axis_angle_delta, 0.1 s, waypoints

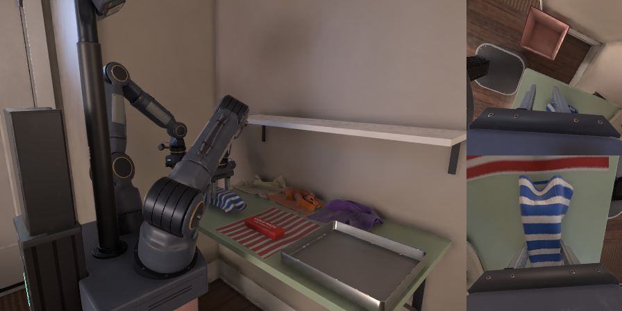R 472 149 64, 2 0 -100, -100 -1 -2, 59. L 373 312 102, 0 0 -100, 95 32 0, 33. Base. Camera -248 -771 489, 64 74 -22, 76 -65 -1

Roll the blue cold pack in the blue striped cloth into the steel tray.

right position: 1.0 -3.5 2.0; rotation: -0.37 0.52 -0.77 1.2; gripper: 5.4
left position: -0.1 -0.4 0.0; rotation: 0.14 -0.04 -0.99 3.0
base: 0.0 0.1 0.0
